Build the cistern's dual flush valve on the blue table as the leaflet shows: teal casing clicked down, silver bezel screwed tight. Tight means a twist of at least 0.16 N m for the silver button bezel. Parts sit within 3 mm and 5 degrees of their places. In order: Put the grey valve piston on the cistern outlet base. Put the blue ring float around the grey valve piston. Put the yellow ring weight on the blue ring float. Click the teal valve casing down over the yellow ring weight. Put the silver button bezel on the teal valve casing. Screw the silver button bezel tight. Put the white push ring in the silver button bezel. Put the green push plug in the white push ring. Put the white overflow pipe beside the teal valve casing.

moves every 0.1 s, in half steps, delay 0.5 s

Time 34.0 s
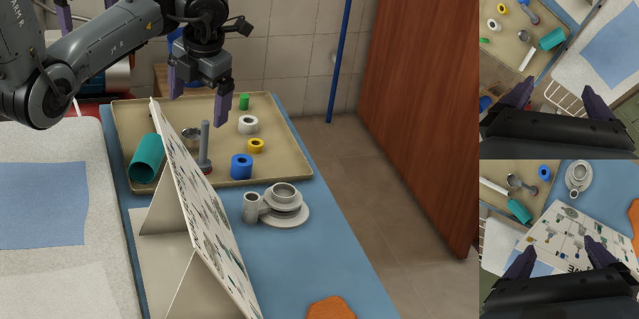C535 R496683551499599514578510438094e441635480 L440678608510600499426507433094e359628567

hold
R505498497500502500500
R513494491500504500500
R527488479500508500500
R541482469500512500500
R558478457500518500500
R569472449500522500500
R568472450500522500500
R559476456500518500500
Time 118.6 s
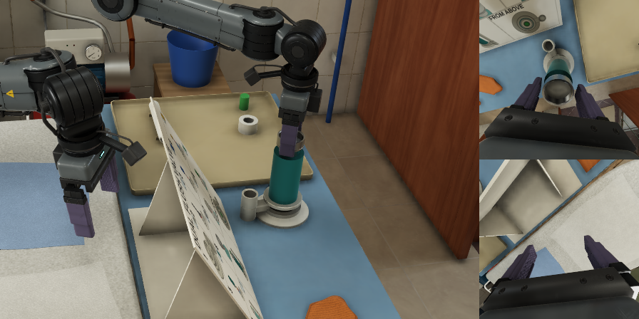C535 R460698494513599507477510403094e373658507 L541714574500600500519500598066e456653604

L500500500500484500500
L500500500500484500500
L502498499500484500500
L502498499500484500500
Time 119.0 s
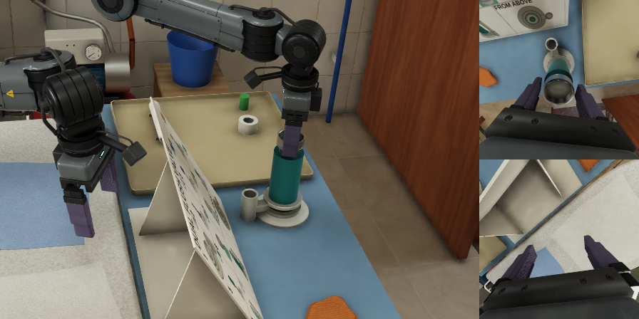C535 R460698494513599507477510403094e373658507 L541714574500600500507500600066e456653604

L500500500500484500500
L500500500500484500500
L500500500500484500500
L500500500500484500500
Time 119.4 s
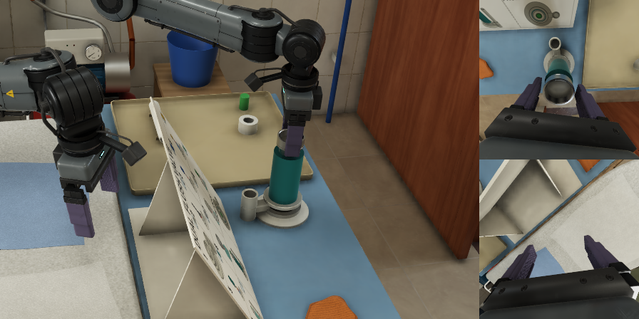C535 R460698494513599507477510403094e373658507 L541713574500600500493500600066e456653603

L500500500500486500500
L500498500500492500500
hold
L500500500
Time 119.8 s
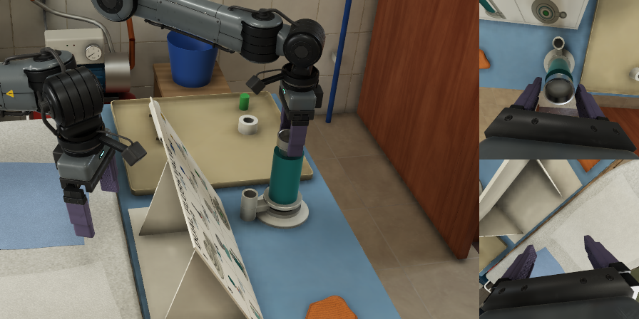C535 R460698494513599507477510403094e373658507 L541713574500600500482500598066e456653603

L500502500500500500460
L500500500500500500460
L500500500500500500460
hold
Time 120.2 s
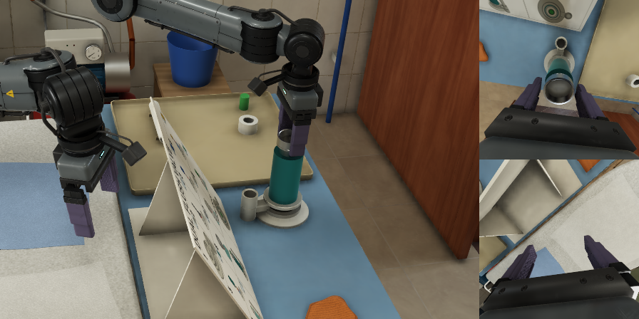C535 R460698494513599507477510403094e373658507 L541713574500600500475500597066e456653603

L500500500
L500500500500500500460
L500500500500500500490
L500500500500500500490
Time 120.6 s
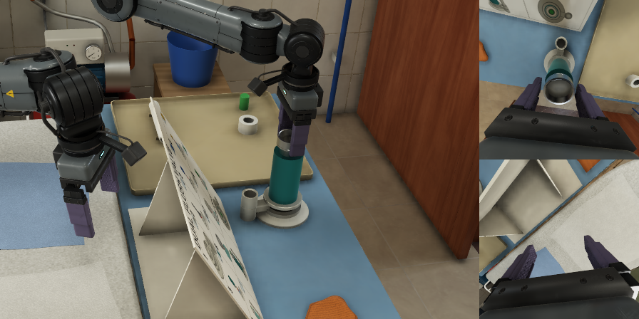C535 R460698494513599507477510403094e373658507 L541713574500600500475500597058e456653603

L500500500500500500490
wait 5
L500502500
L498504501500506500500
L497504500500536500500
L497504500500564500500
L498506501500562500500
L498506501500546500500
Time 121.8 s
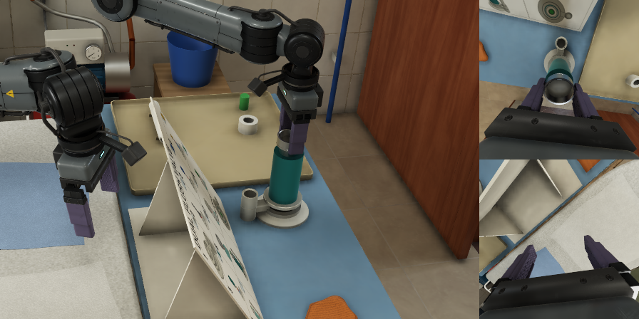C535 R460698494513599507477510403094e373658507 L541713574500600500475500597053e456653603

L498506501500536500500
L497508502500534500500
L496508501500534500500
L496510501500534500500
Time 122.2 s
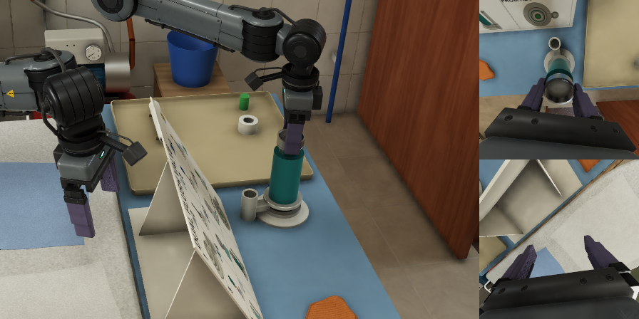C535 R460698494513599507477510403094e373658507 L541713573500600500514500599053e456653604

L496510501500536500500
L496512501500536500500
L494512502500534500500
L494514502500534500500
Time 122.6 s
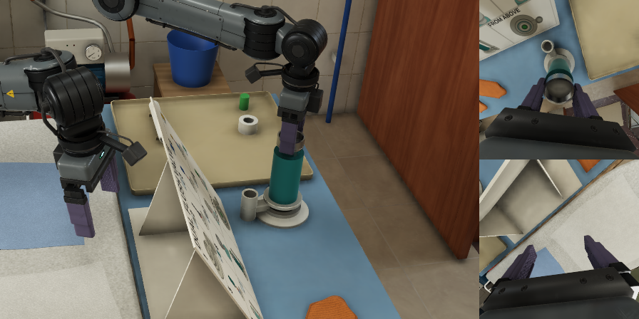C535 R461698494513599507477510403094e373658507 L541713573500600500539500592053e456653604

L494516502500536500500
L492516503500536500500
L492516503502536499500
L492516503502532499500
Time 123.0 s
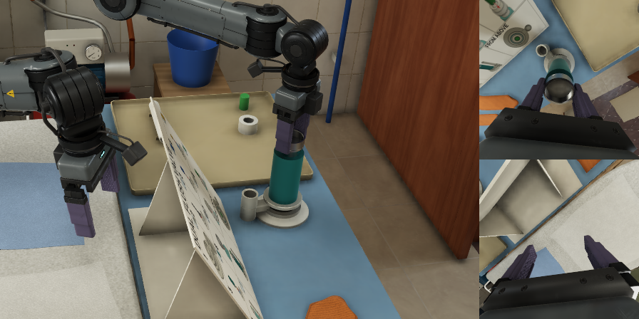C535 R461698494513599507477510403094e373658507 L541713573500600500559500581053e456653605

L494516502500522500500
hold
hold
L492518503502514499500
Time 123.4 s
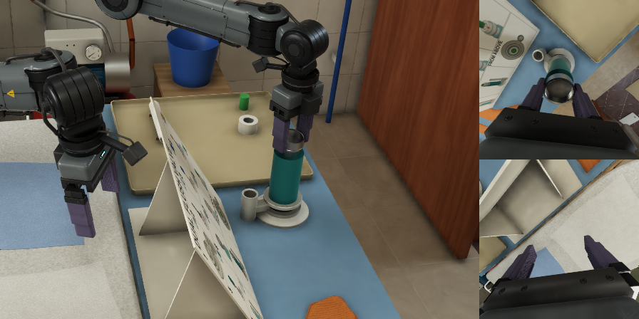C535 R461698494513599507477510403094e373658507 L541713573500600500579500561053e457653605

L492520503502526499500
L492520503500530500500
L491520504500528500500
L490520502503520500500
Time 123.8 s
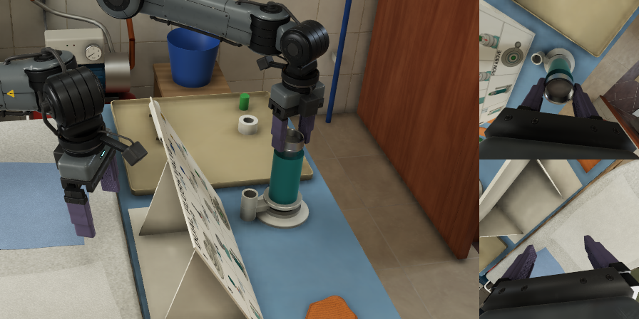C535 R461698494513599507477510403094e373658507 L541713573500600500583500556053e457653605

hold
hold
L496510501
L498502501501502502520
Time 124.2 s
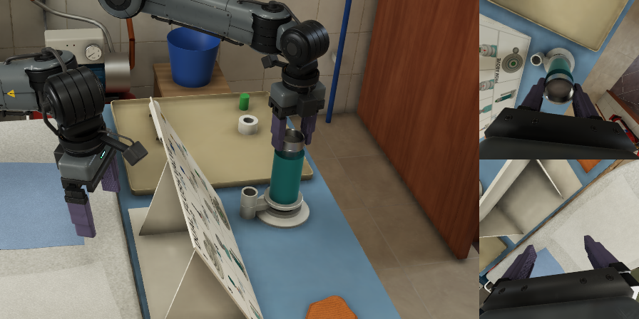C535 R461698494513599507477510403094e373658507 L542713573501600499591500541053e458652606

L500500500
hold
hold
hold
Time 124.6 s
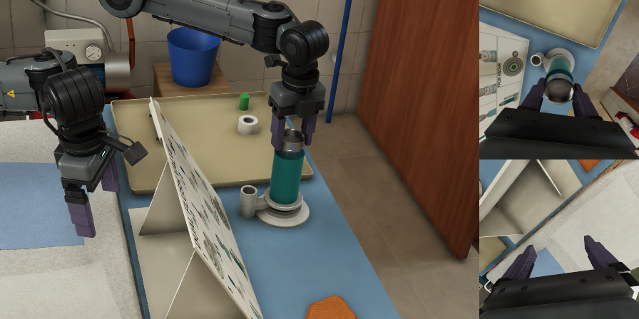C535 R461698494513599507477510403094e373658507 L542713573501600500593500538053e458652606

hold
hold
hold
L500490500500502500500
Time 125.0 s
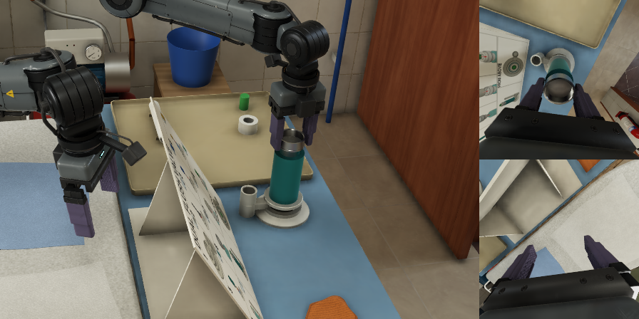C535 R460698494513599507477510403094e373659506 L542713573500600500593500537071e459652606

L501478502500504497500
L501464502501508494500
L500456503502514496500
L500458510504522492500
L499466523505530489500
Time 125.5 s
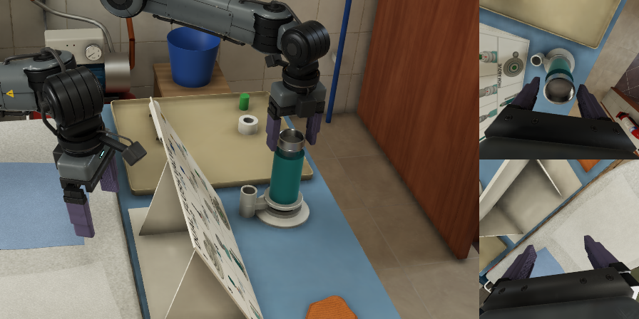C535 R460698494513599507477510403094e373658506 L542713573500600500593500537073e459652605

L494488536508532490500
L491508546508532490500
L490522556508534490500
L488528560508534490500
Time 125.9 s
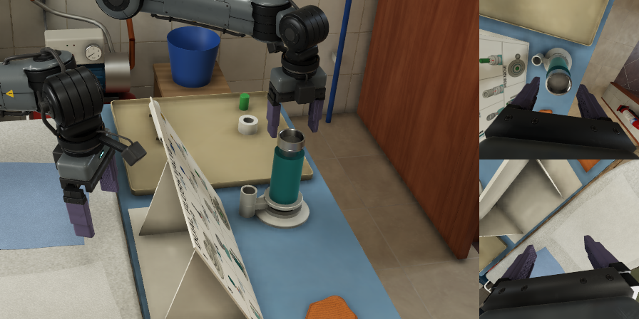C535 R460698494513599507477510403094e373658507 L542704574505600501596495526073e457653605

L489530561510532490500
L489532561510532490494
L489530561510532490500e487498580
L488530560512532489500e490490587
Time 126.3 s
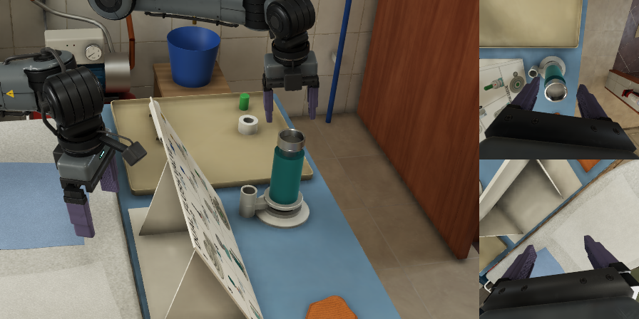C535 R460698494513599508477510403094e373658507 L539705586515599505599485497073e451656613

L489530561513532491500
L488530560513532491500
L488530560513532491500
L489530561514532492500
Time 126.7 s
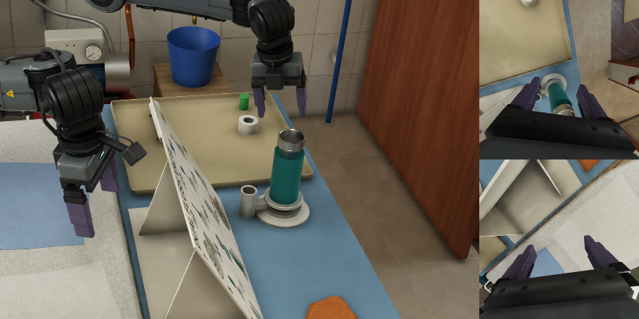C535 R460698494513599507477510403094e373658507 L537711597523597508595480475068e447658628

L489528561514530492500
L488528560516530491500
L488530560517530493500
L488530560517530493500
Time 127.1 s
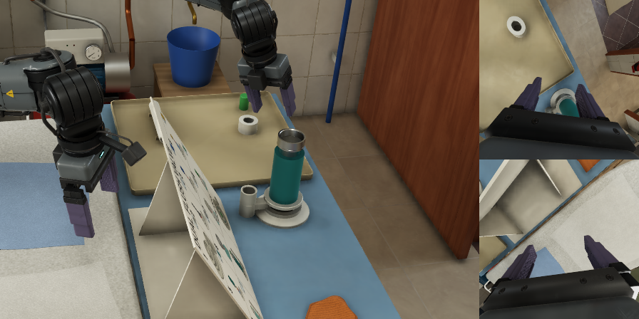C535 R460698494513599508477510403094e373658507 L534717611532594512584477450067e445653650

L488528560517530493500
L486528561519530492500
L489528561520528493500
L488530560520528493500
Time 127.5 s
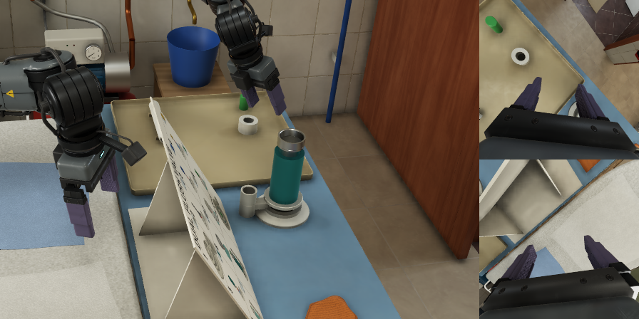C535 R460698494513599507477510403094e373658507 L531725626541590515566482427067e446642667

L491530550517524493500
L490532541515520494500
L495528528512514496500
L497522517509510499500
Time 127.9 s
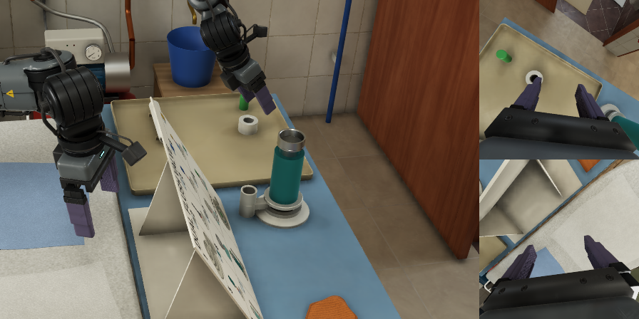C535 R460698494513599508477510403094e373658507 L529730638548586518550489414067e449630678

L499512508
L498506501
hold
hold
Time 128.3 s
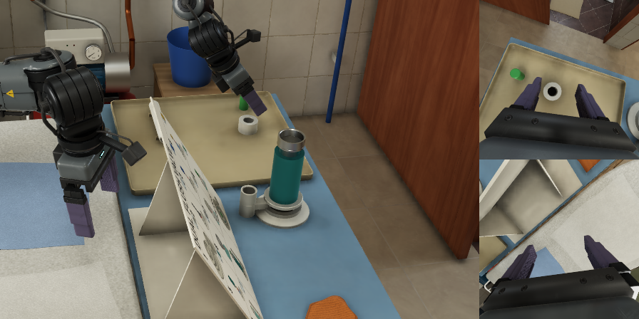C535 R460698494513599507477510403094e373658507 L527737647555582519536498407067e450627679

L500500500
hold
L500502500
L500508500
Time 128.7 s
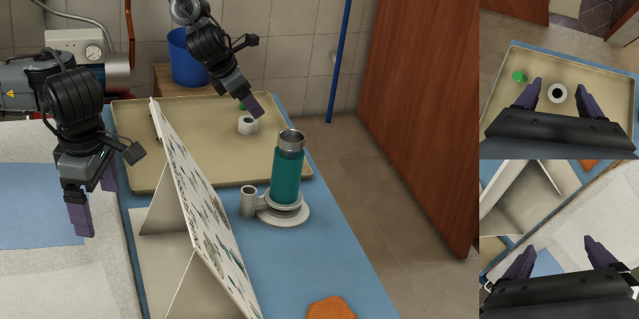C535 R460698494513599507477510403094e373658507 L527739648555581520533500406067e450628679

L500518500
L500530500
L500536500499500498460
L499530498500500500460
L499520498500500500460
L500510500
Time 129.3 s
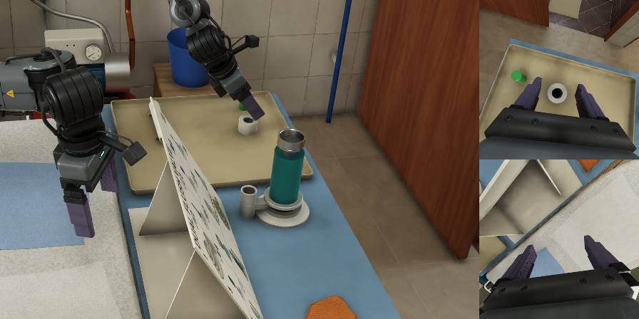C535 R460698494513599507477510403094e373658507 L527742648555581520534500406067e450630677

L498504501500500500460
L501500502500500500460
L501500502500500500490
L500500500500500500490
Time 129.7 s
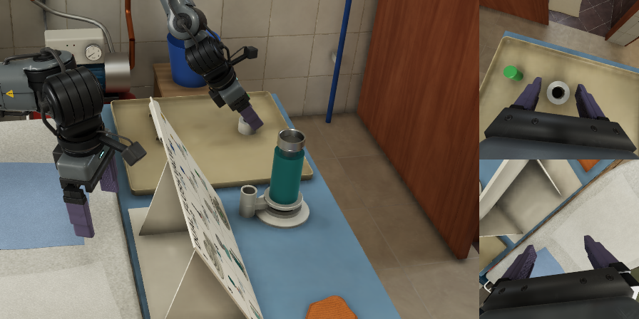C535 R460698494513599507477510403094e373658507 L527747647555581519534500406055e450634673

L500500500500500500490
hold
hold
hold
hold
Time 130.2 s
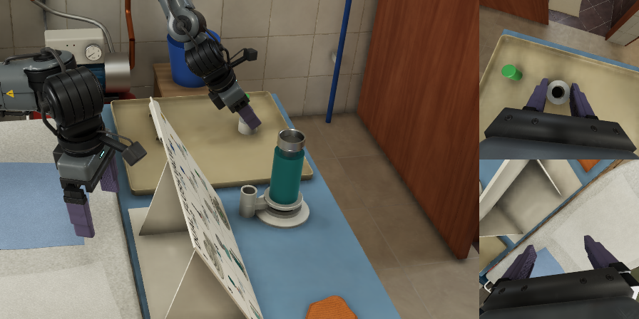C535 R460698494513599507477510403094e373658507 L527748648555581519534500406043e450634673

L500488500
L500474500500502500500
L502452499500506500500
L501434494501508502500e506450540
L505422482500514503500e512444538
L508422465500518503500
L514430444500518503500
L518438424500518503500
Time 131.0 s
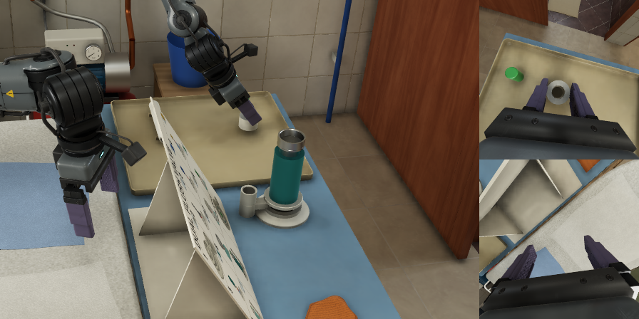C535 R460698494513599507477510403094e373658507 L527740647556581518531500405043e450630677

L519446411498520501500
L521450407500520500500
L522452406500520500500
L521450405500520500500
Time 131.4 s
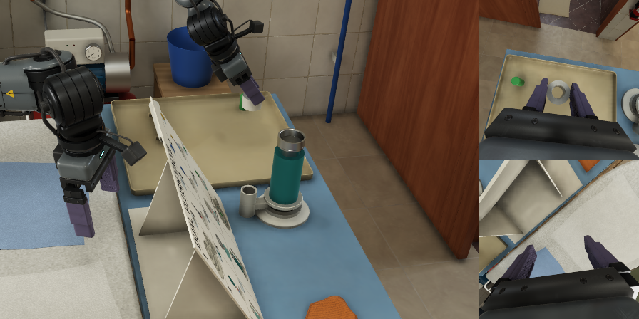C535 R460698494513599508477510403094e373658507 L528725640556582512520500402043e454618684

L520450403498520501500
L520450403498520501500
L521450405500520500500
L522452406500520500500
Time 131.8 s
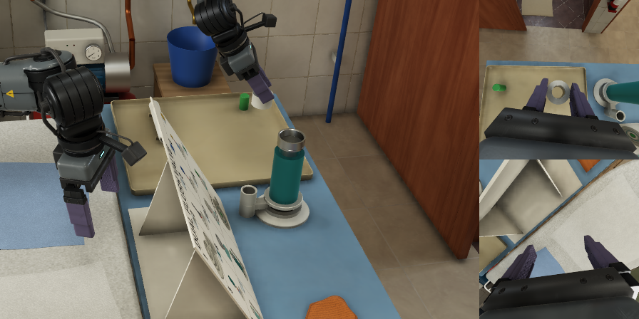C535 R460698494513599507477510403094e373658506 L533714620557582503505500400043e458619680

L519452406499520498500
L519456409499518498500
L517474420499518498500e518528449
L514496436499518498500
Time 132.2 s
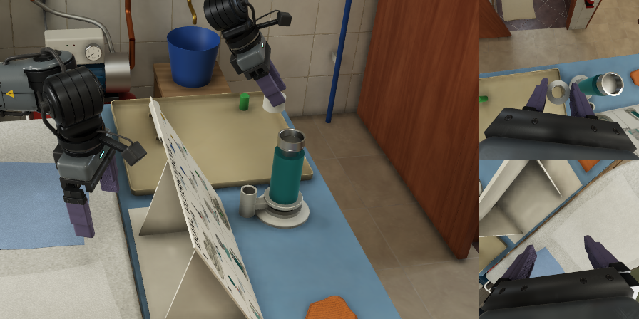C535 R460698494513599507477510403094e373658506 L538702599556582494490500401043e463626672

L509516457500516497500
L504528475500510497500
L502530489499506498500
L500522497
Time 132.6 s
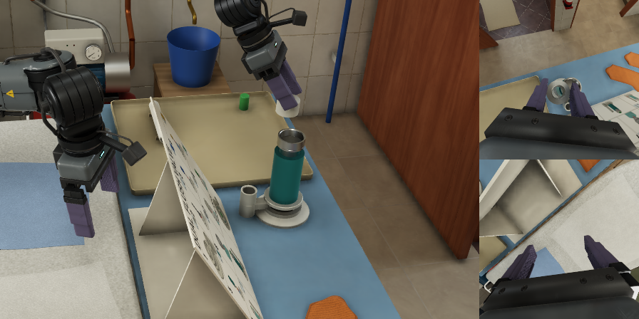C535 R460698494513599507477510403094e373659506 L542694579556582486475500403043e468632661

L501510502
hold
hold
L498502501
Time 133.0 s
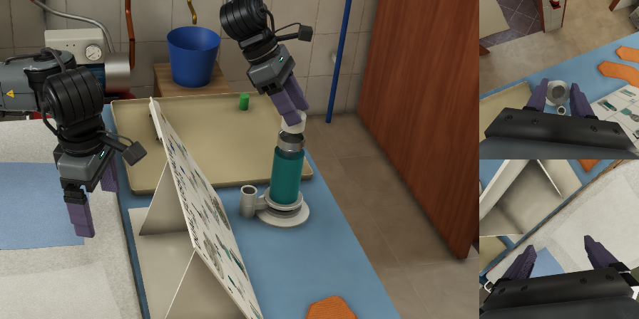C535 R460698494513599507477510403094e373659506 L544699573555581481467500406043e470634657

L498506501
L500510500
L500510500
L500510500
L500512500
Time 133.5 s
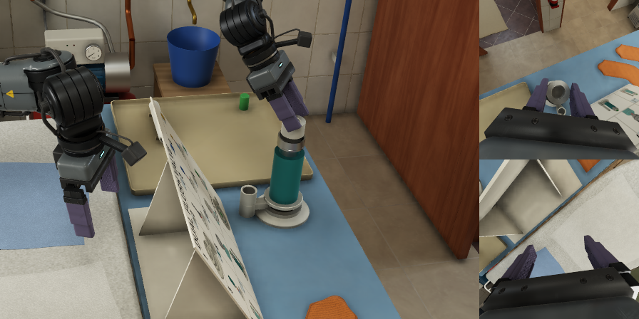C535 R460698494513599507477510403094e373659506 L544700573555581480467500406043e469634657

L500512500
L500510500
L500510500
L500510500
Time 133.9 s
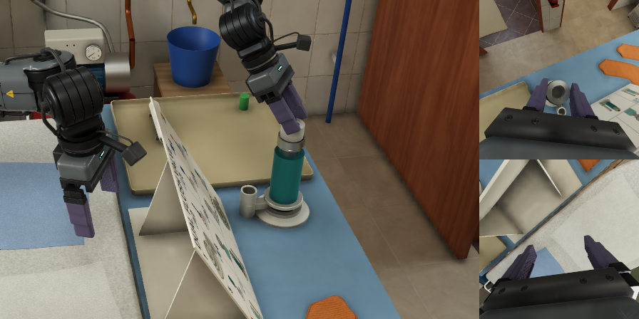C535 R460698494513599507477510403094e373659506 L544703573555581480467500406043e469634657

L500508500500500500521
hold
hold
hold
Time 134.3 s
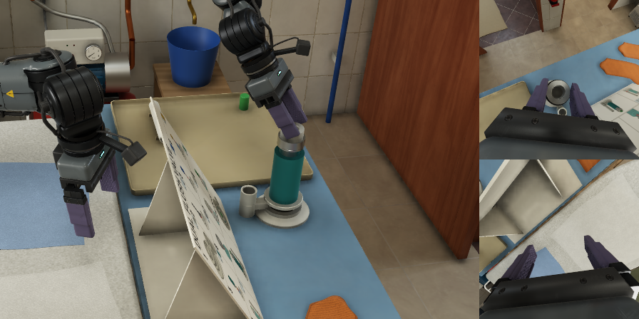C535 R460698494513599507477510403094e373659506 L544705573555581480467500406043e469634656

hold
hold
hold
hold
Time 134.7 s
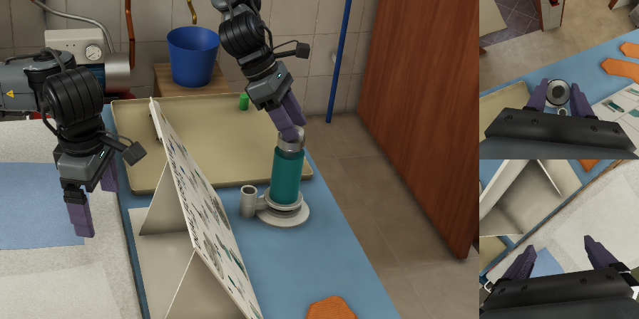C535 R460698494513599507477510403094e373659506 L544706573555581480467500406043e469635656

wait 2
L500490500
L500476500
L500456503500496500500
L499444508501494502500
L499448523501492502500
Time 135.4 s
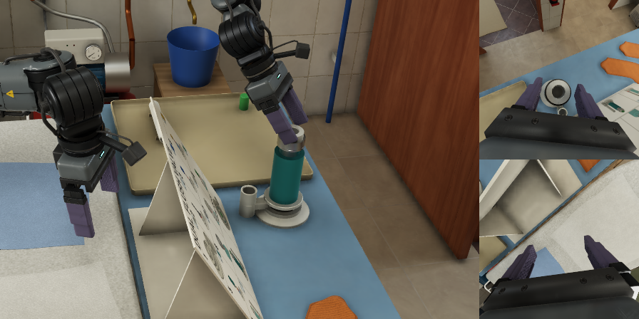C535 R460698494513599507477510403094e373659506 L544706573555581480467500406064e469635656

L496464539500490500500
L489492561500490500500e483482541
L485518579501488502500e476476553
L483534590501488502500e475464559
